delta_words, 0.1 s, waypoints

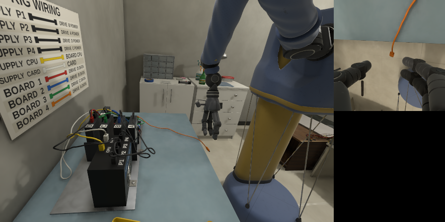R 248 388 635, 4 93 -36, -5 36 93, 67, tips 0 -52 177, 15 38 178, -15 37 178. Base. Camera 1231, 3 41 91, 100 -7 0

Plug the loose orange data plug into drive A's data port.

R left 1 down 2 tipnear 1 ccw 1 close 22t500512500i500488500m500488500 B500500500
